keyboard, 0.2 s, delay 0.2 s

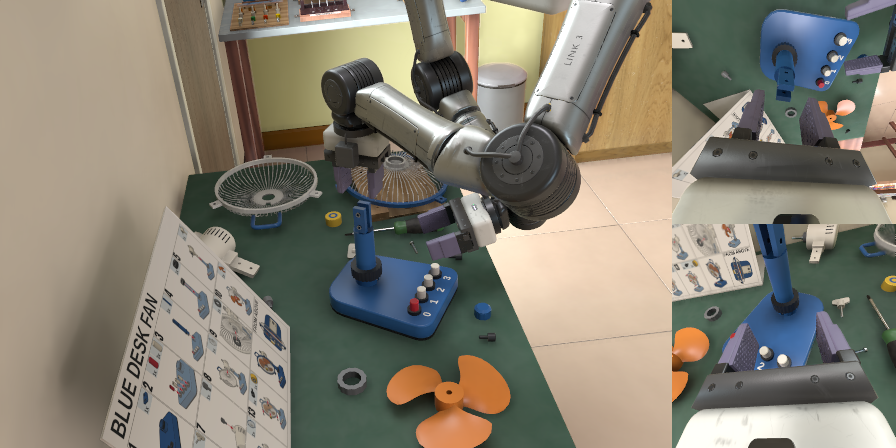R 108 699 992, -96 27 -7, -8 0 100, 72. L -10 578 982, 0 100 0, 90 0 -44, 46. Base. Camera 812, -5 55 83, 100 9 0

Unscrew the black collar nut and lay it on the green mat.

R> a14 f5 s2 j1 L> f16 s2
